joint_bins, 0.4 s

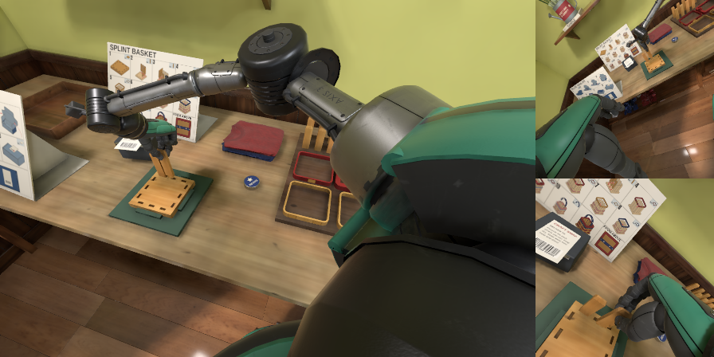R joints 97 21 -112 68 64 -84 112, 620 -185 145, 0 -2 -100, 52 -86 2, 3, tips 15 36 124, 24 54 126, 6 54 125, -10 43 56, -22 42 51. L joints -14 94 58 87 119 -103 -37, 361 457 487, 0 1 -100, -66 75 1, 96, tips 15 12 123, 21 -106 124, 4 -106 125, -13 -107 122, -28 -104 102. Torso joints 311. Base. Head -44 45. Camera 86 -56 566, 47 -49 -73, -69 -72 4

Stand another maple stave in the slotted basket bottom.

125 125 128 121 127 131 125 0 128 128 128 128 128 128 128 128 128 128 128 128 128 128 128 128 128 128 128 128 128 128 255 128 128 128 128 128 128 128 128 128 128 128 128 128 128 128 128 128 128 128 128 128
